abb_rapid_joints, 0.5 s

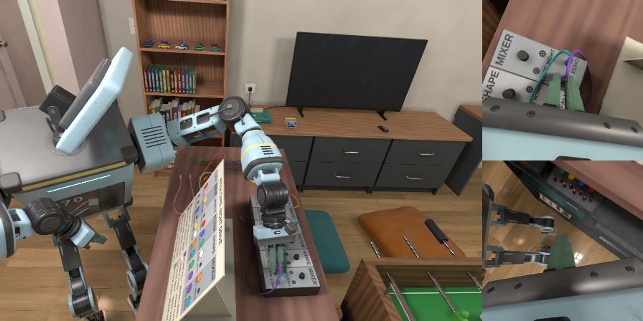R joints 139 30 -102 137 -78 45 -5, 286 10 61, -17 50 -85, 95 31 -1, 0. L joints -12 132 22 89 128 -34 -9, 637 406 68, 48 -18 -86, -35 -94 0, 9. Torso joints 345. Base. Camera 1005 -8 781, -68 48 -55, 54 84 7
T_ROB_R: MoveAbsJ [139.1,29.9,-102.2,136.7,-78.4,45.1,-5.1], vmax, fine, tool0;
T_ROB_R: g_MoveTo 0.0;
T_ROB_L: MoveAbsJ [-12.4,132.0,21.8,88.6,128.4,-33.6,-9.0], vmax, fine, tool0;
T_ROB_L: g_MoveTo 8.7;
Set_torso [345.5];
Set_base [0.0,0.0,0.0];

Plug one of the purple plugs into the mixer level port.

T_ROB_R: MoveAbsJ [138.9,29.8,-102.2,136.4,-78.3,45.2,-5.5], vmax, fine, tool0;
T_ROB_R: g_MoveTo 0.3;
T_ROB_L: MoveAbsJ [-13.2,131.1,21.1,89.8,126.8,-29.2,-8.2], vmax, fine, tool0;
T_ROB_L: g_MoveTo 0.0;
